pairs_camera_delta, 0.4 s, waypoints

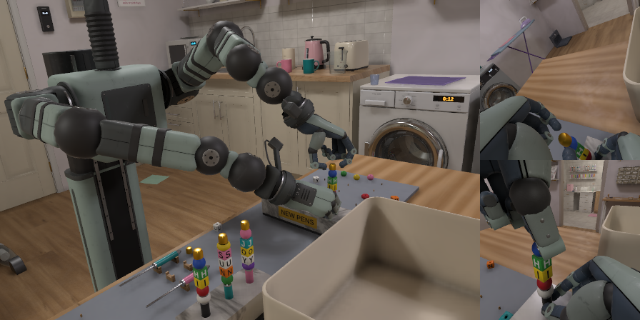R 182 95 743, 51 40 76, 79 14 -60, 0, tips 12 30 104, 13 47 105, 5 38 53, -9 36 47. L 184 19 729, 12 99 7, -97 14 -18, 15, tips 14 -20 90, 14 -59 92, 5 -36 62, -8 -34 55. Base. Camera 410, -8 -94 -32

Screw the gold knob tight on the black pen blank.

R: position x=+1 y=+0 z=+1 rotation rx=-0.7 ry=+0.1 rz=+0.3 grip=-1 thumb thumb_x=+1 thumb_y=+3 thumb_z=+0 index index_x=+1 index_y=-4 index_z=-2 middle middle_x=+0 middle_y=+0 middle_z=+2 ring ring_x=+0 ring_y=-1 ring_z=+2 | L: position x=-1 y=+2 z=+0 rotation rx=-0.3 ry=-4.8 rz=-1.7 grip=-2 thumb thumb_x=+0 thumb_y=-1 thumb_z=+1 index index_x=+0 index_y=+2 index_z=-1 middle middle_x=+0 middle_y=+0 middle_z=+0 ring ring_x=+0 ring_y=+0 ring_z=-1 | base forward=+0 left=+0 turn_left=+0.0
